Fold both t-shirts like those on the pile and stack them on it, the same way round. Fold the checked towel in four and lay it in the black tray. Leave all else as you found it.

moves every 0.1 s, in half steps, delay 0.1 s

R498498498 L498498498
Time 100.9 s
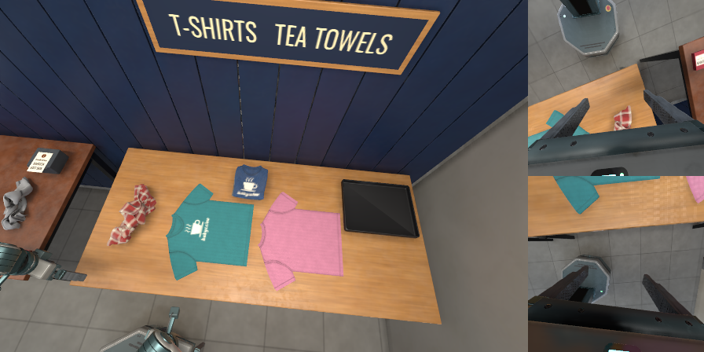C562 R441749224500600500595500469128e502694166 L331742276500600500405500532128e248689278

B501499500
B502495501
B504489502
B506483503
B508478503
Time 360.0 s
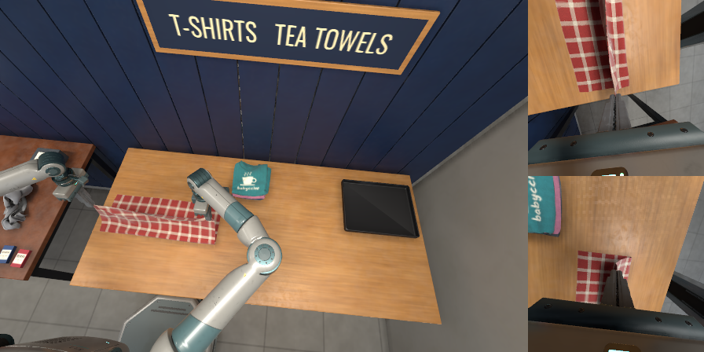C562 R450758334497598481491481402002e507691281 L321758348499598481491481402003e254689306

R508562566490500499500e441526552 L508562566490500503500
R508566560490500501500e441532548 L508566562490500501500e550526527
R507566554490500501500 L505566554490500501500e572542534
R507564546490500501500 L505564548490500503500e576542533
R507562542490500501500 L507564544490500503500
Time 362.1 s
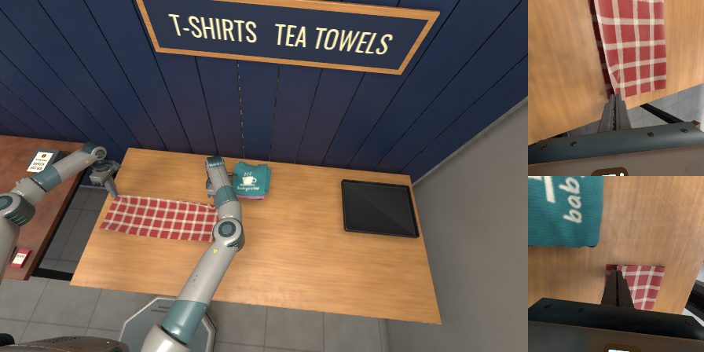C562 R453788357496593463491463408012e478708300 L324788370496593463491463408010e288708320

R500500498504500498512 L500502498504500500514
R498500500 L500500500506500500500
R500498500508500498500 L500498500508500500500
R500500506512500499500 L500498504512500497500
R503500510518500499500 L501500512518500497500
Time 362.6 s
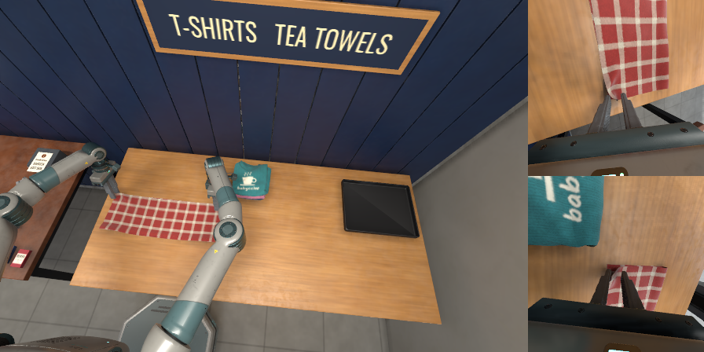C562 R453789357497594466491466406024e480708299 L324789371497594467491466406024e286707320

R503502520522500499500 L501502520522500497500
R504502526524500499500 L504502526524500499500
R502502530526500498500 L504502530526500498500
R502502532526500498503 L502500532526500498503
R502500526526500496500 L502500526526500496500
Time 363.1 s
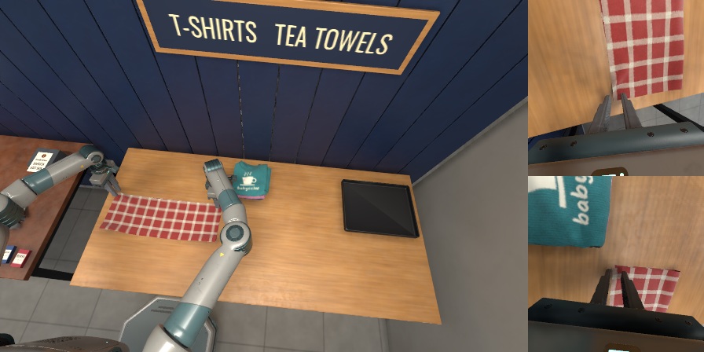C562 R453790363498598482490482402027e486707296 L324790376498598482490482402027e279706318

R501498520524500497500 L501498520524500497500
R501490510520500499500 L501490510520500497500
R500480504516500499500 L502480504514500497500
R500464500512500499500 L500464498510500497500
R500448496508500500503 L500448498510500497503
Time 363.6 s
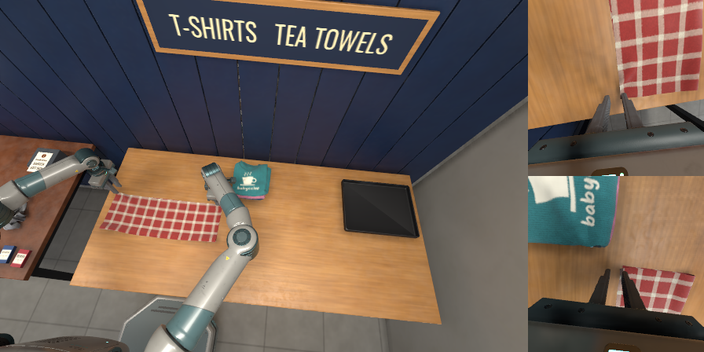C562 R454788366500600496490496401027e492705293 L325788379500600495490495401027e273704316

R498434496508500500500 L500434496508500500500
R500428494506500500500 L500428494508500500500
R500444494506500500500 L502444494
hold
hold
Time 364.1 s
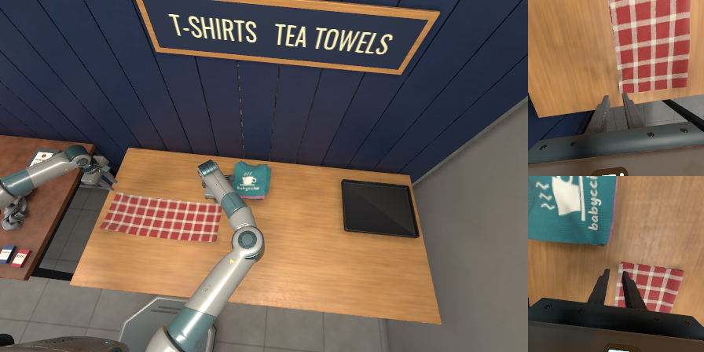C562 R453776365500600500490500400030e496699291 L325776379500600500490500401030e269698314

hold
hold
hold
hold
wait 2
R485492477500488500500 L518492497500488500500
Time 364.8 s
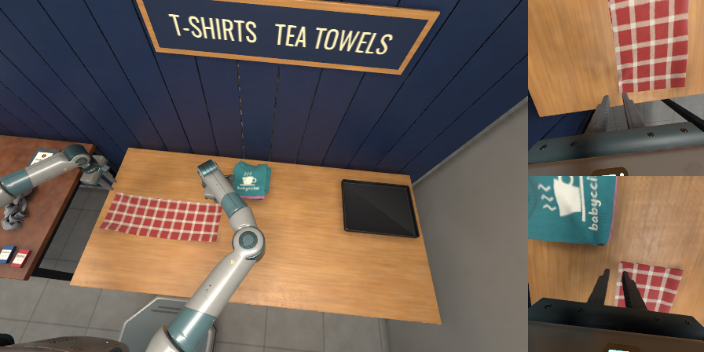C562 R453776365500600500490500400030e496699291 L325776379500600500490500401030e269698314

R469488454500474500504 L538488494500474500504
R456484437502464500500 L554482491500464500500
R452484431502462500500 L560482490498462502500
R450486433502462500500 L560486490498462502500
R446488435500462500503e506490496 L560488490498462502500
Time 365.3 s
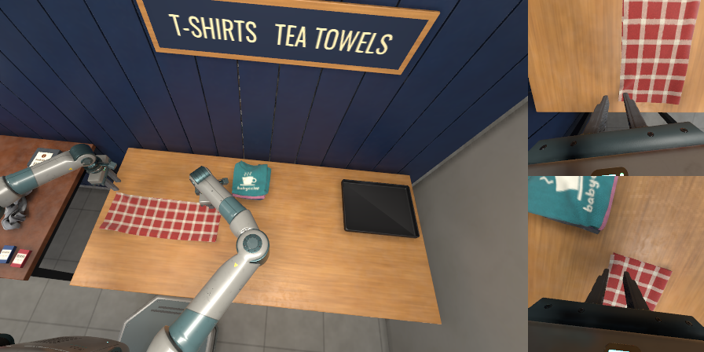C562 R446774354500600502512502401034e500697287 L334774378500600499511499401034e275697317

R446490439500460500500 L558492490498460500500
R444492441500460500500 L557492488498460500505
R445492445502460500500 L559494488498460500500
R445494449502462500503 L559494488498462500506e551492515
R445496455502462500500 L559494488498462500500e553494515
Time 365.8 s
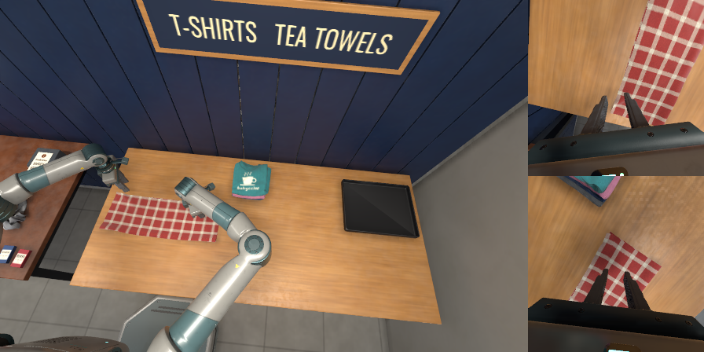C562 R435772343500600503538503408040e500696287 L346773376500600497538498408040e284696320

R444498461500462498500 L557496488500462500500
R442498465500460498500 L555498487500460502500
R440500470500460498500 L555500487500460502500
R440500472500460498500 L555502485498460502500
R440504474502460498500 L557504482498460502500
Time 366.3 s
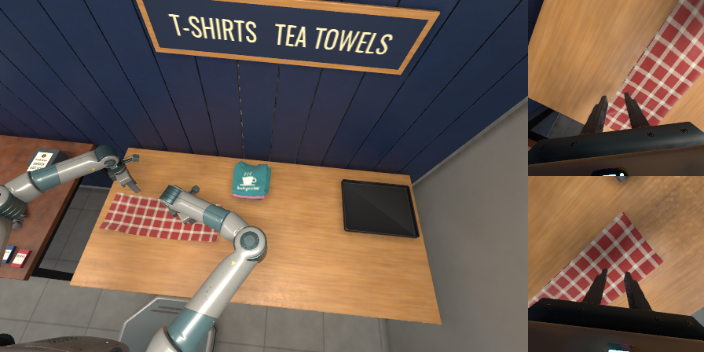C562 R423773337501600504562503422040e496696291 L358773374499600497562498422040e292695322

R438506474502460498500 L555508481498460502500
R438508476502460498503 L555512481498460502503
R436510476500460498500 L553514479500460502500
R435512478500460498500e454506529 L555516477500460502500
R435514480500460498500e452506529 L553518475500460502500
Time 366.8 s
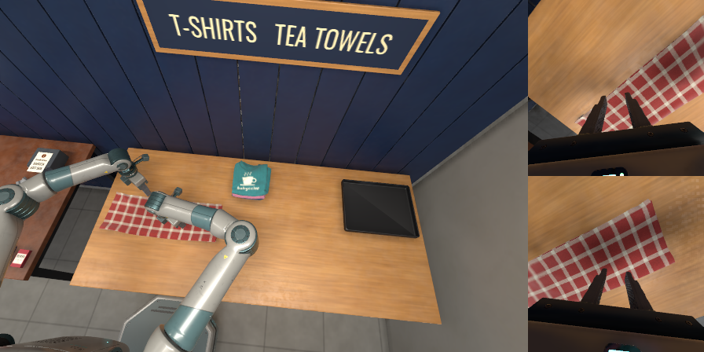C562 R412774332501600505580502440043e490696295 L368775371499600495580498440043e300696323

R433516482502460500500e448504529 L555520475498462502500
R433520484502460498500e446512529 L552522473498460502500
R433522486502460498500e448512527 L554524473498460502500
R431522490502460498500e442518528 L552526471500460502500
R429522492502460498500e441520526 L552528471500460502500
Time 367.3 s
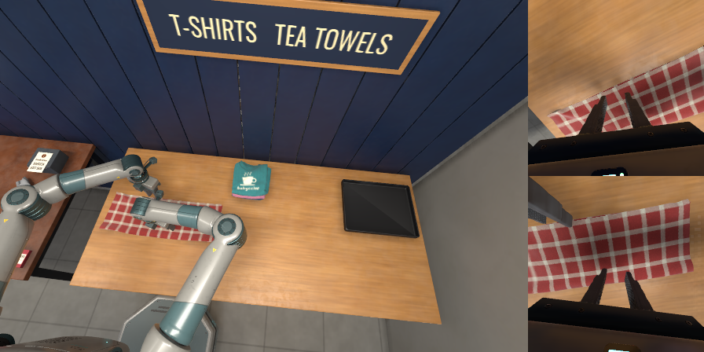C562 R398779329501600506595501468043e477698302 L380780365499600494595499468043e310700324

R430526496502460498500e435522526 L550530469500460502500
R432526498502462498500e437518524 L548530471500462502500
R450518499500472500500 L535522478500474500500
R472508500 L519510487500486500500
hold
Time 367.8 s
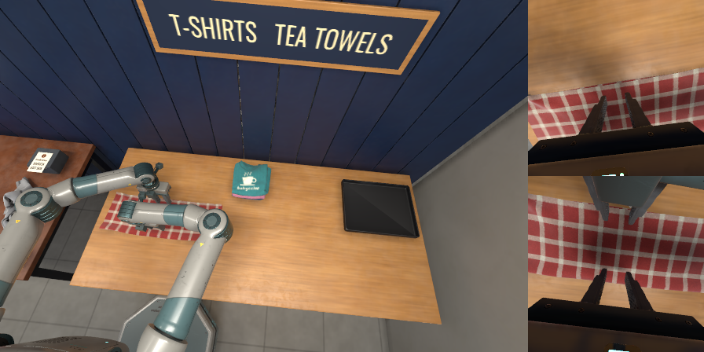C562 R386783329501600506599500490043e467701306 L388786361499600493599500490043e316703323

L502498496
hold
hold
R500514496 L498510500
R498526494 L498520500
R498536492 L498528500
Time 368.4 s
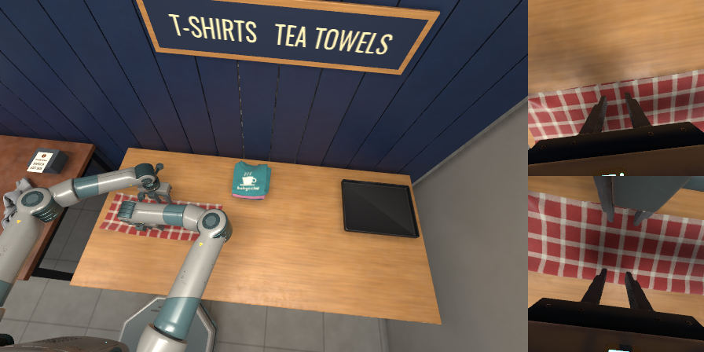C562 R386784329500600506600500491043e467701306 L389786360499600493600500490043e316703323

R498536494 L498528500
R498532494 L498524498
R500526496 L498520498
R500520496 L500516496
R500516498 L500512498
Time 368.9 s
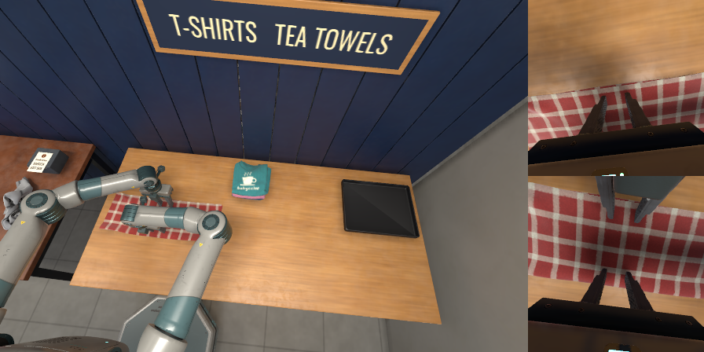C562 R385791328500600506600500490043e466706306 L388792361499600493600500490043e317706323

R500510498
hold
L500504498
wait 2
R500502498500500500496 L500504498500500500495
hold
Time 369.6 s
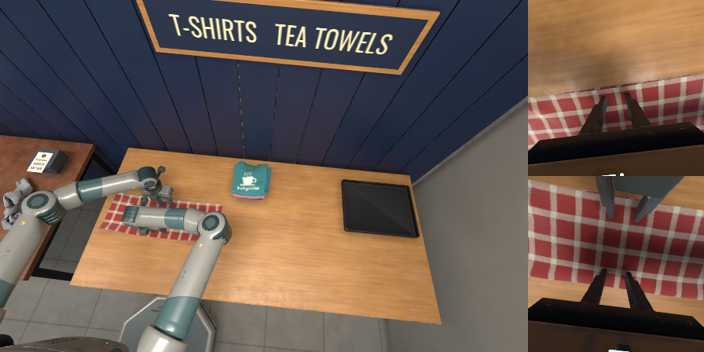C562 R385793328500600506600500490043e466707306 L388793361499600493600500490043e317707323

L500504498500500500490
hold
R500502498502500500494 L498504496498500500505
hold
hold
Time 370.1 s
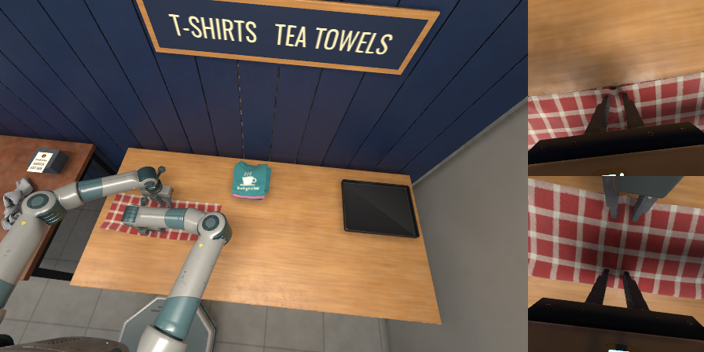C562 R385793328500600507600500490034e466707306 L389793361499600494600500490032e317707323

R500502498500500500500 L500504498500500500500
hold
R500502498500500500496 L500504498500500500494
hold
hold
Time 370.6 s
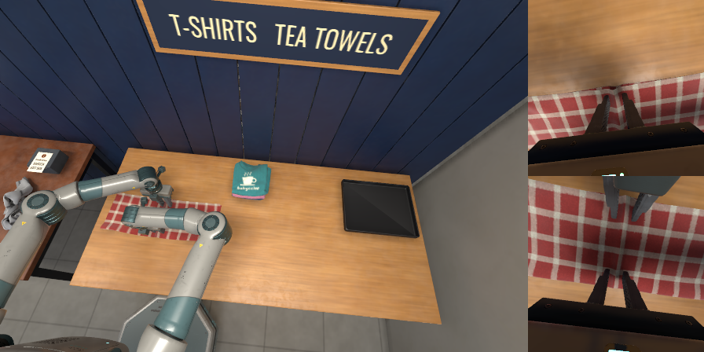C562 R385793328500600507600500490030e466707306 L389793361499600493599500490030e317707323

hold
R500502498500500500495 L498504496500500500496
hold
hold
hold
hold
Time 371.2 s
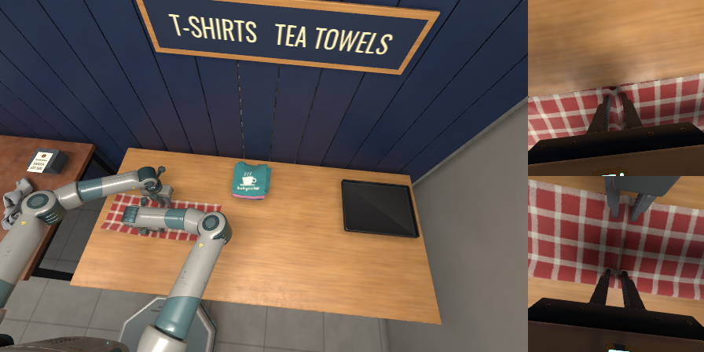C562 R385793328500600507600500490026e466707306 L389793361499600494599500490026e317707323

R500502498500500500495 L498504498498500500494
hold
hold
hold
hold
R500502500500500500494 L500504496500500500496
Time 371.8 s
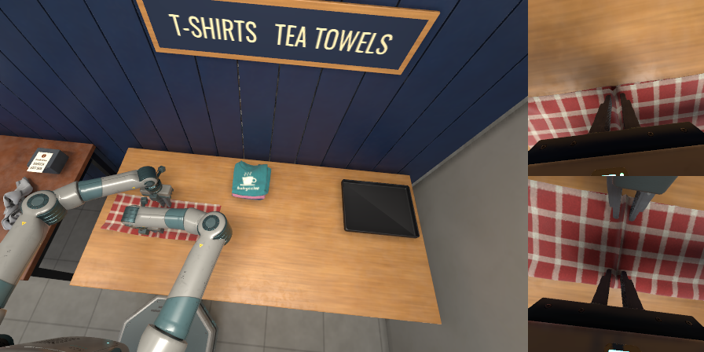C562 R385793328500600507600500490022e466707306 L388793361499600493599500490021e317707323

hold
hold
hold
R498502498500500500496 L498504498500500500494
hold
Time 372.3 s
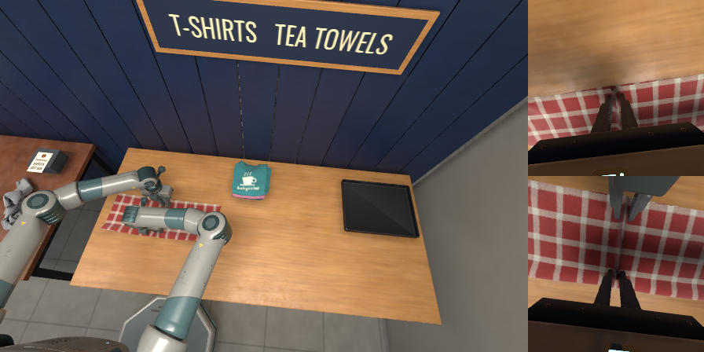C562 R385793328500600507600500491016e466707306 L389793361499600493599500490017e317707323

R498502498500500500494 L498504498500500500494
R500502498500500500494 L498504498500500500494
R500502498500500500495
hold
hold
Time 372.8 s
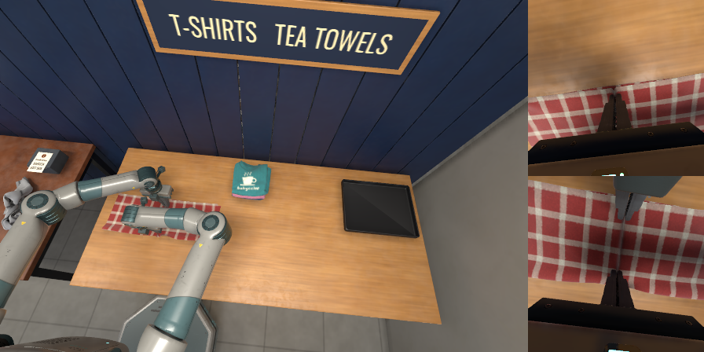C562 R385793328500600507600500490002e466707306 L388793361499600494599500490003e317707323

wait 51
R500502498500500500511 L500502496498500500510
hold
hold
hold
R502502498502500500506 L500504498500500500506
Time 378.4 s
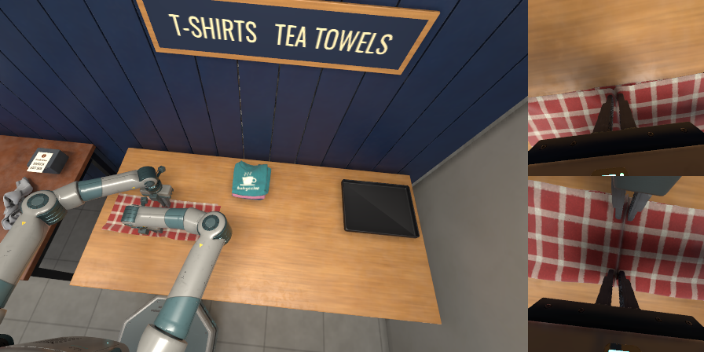C562 R385793328500600506600500490013e466707306 L388793361499600493599500490013e317707323

hold
hold
hold
R500502500500500500505 L498504498500500500505
hold
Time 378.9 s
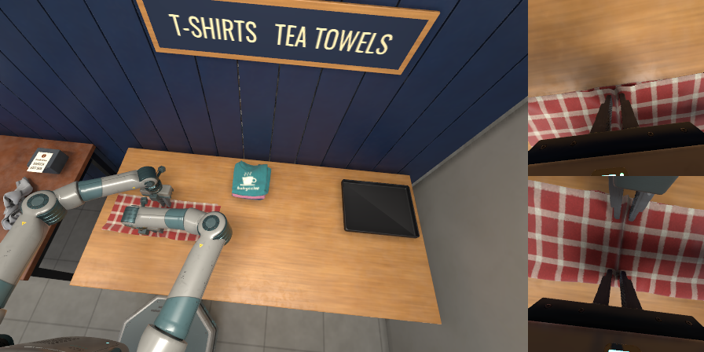C562 R385793328500600507600500490023e466707305 L389793361499600493599500490023e317707323

R500502500500500500506 L498504498500498500507
hold
hold
hold
R500502498500500498506 L500504496500500500506
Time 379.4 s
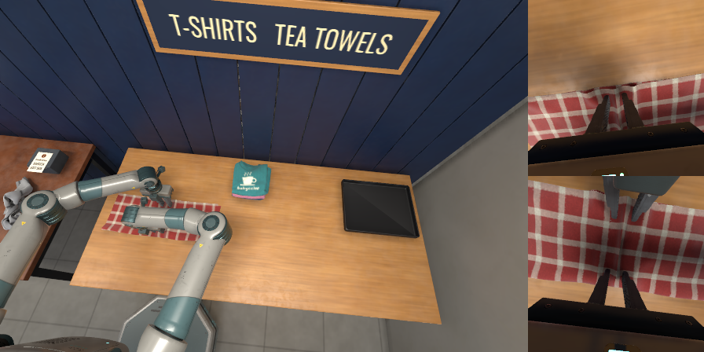C562 R385793328500600507600501490029e466707305 L389793361499600493600500490029e317707323

hold
hold
R500502498500500500500
R500502498500500500506 L498504498498500500505
hold
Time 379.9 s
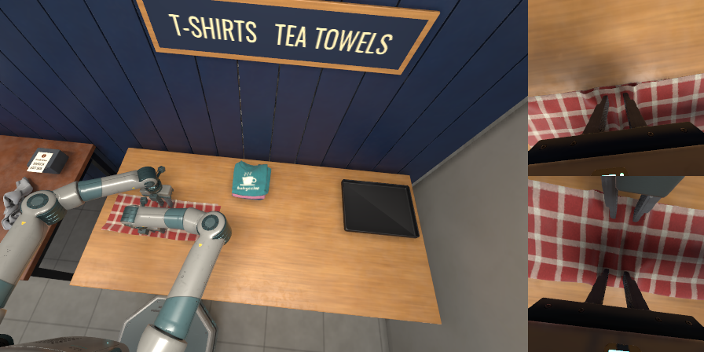C562 R385793328501600507600500490039e466707306 L389793361499600494600500490039e317707323

hold
hold
R500502498500500500506 L498504498500500500506
hold
hold
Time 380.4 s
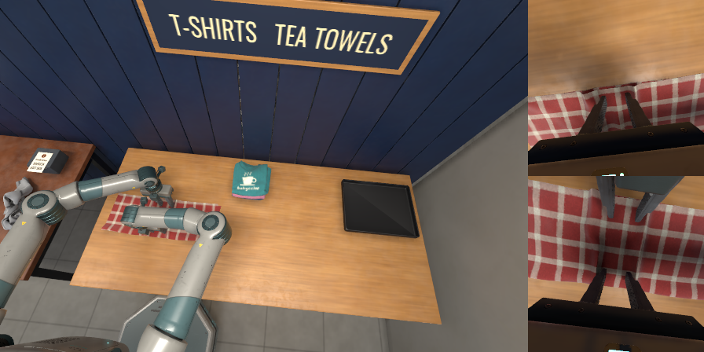C562 R385793328501600507600500490045e466707306 L389793361499600493600500490044e317707323

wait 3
R500500500500500500497 L498500496
R500492500 L498494496
R500480500 L498482498500500500497
R500462500 L498466498
R500444500 L500448498500500500497
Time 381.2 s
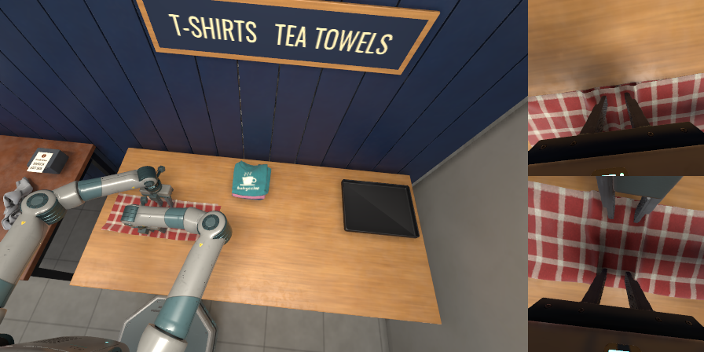C562 R385790328500600507600500490042e466705306 L388791361499600493600500490041e317706323

R500428500 L500434496
R500434502 L498440496
R500454500 L498458498
R500480500
hold
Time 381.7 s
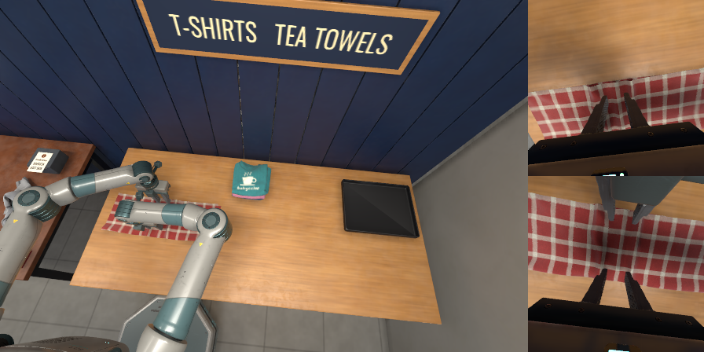C562 R385780329501600507600500490042e467699306 L388781361499600493600500490038e315700324

L500496498500500500503
hold
hold
L500498498
hold
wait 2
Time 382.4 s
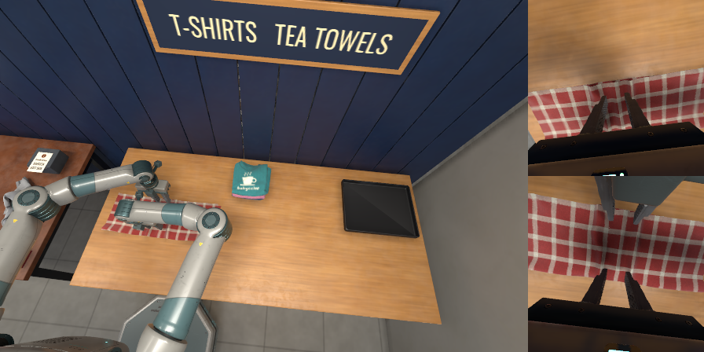C562 R385780329501600507600500490042e467699306 L388781361499600493600500490041e316700324

R466492502 L466492500
R432488506 L434488504
R404484510 L406484508
R394486510 L398484508
R398488510 L400486508
R404492508 L404490506
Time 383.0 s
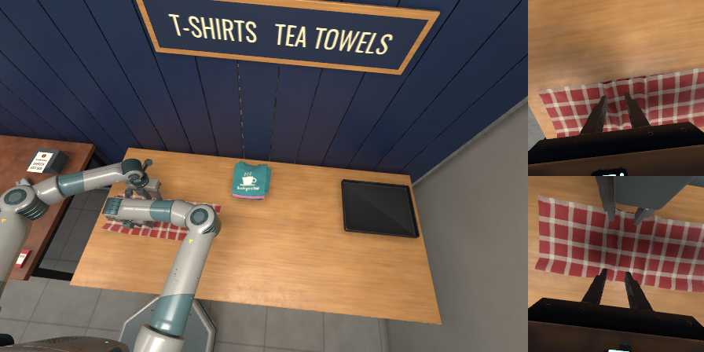C562 R373778330501600506600500490042e455699309 L377779362499600493600500490041e304699323

R408494510 L408494506
R408496510 L410496505
R410498509 L414498505
R412502507502500500500 L416502507500500500500
R416506507 L420506505500500498500
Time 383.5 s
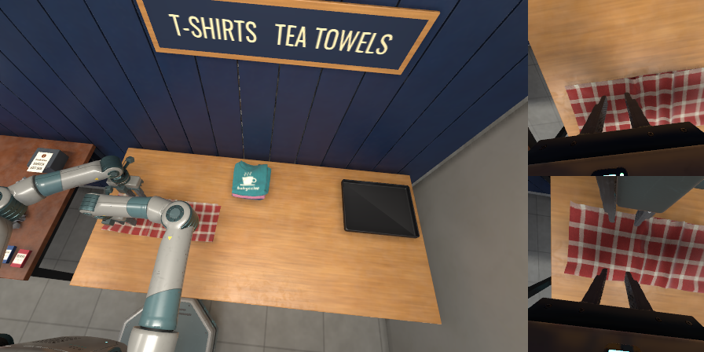C562 R354777333501600506600499490042e436699312 L358778364500600493600500490041e288698321

R420510507502500498500 L422510505
R422514507 L424514505500500498500
R424518507 L426518505
R426524507500500498500 L428522504500500498500
R428528506 L430526504
